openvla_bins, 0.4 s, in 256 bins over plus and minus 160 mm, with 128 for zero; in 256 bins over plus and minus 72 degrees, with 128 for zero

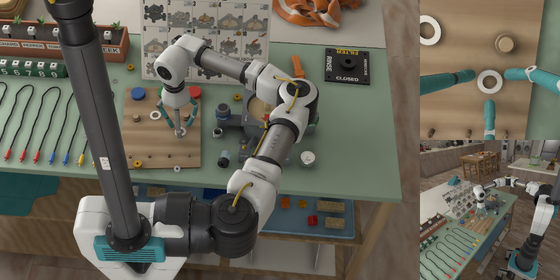R -93 -37 1715, 3 57 82, 89 36 -29, 44, tips 0 -28 200, 25 14 200, -25 14 200. Base. Camera 1411, -2 -57 -82

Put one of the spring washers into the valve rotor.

128 131 133 128 128 128 64 128 128 128 128 128 128 128 128 128 128 128 128
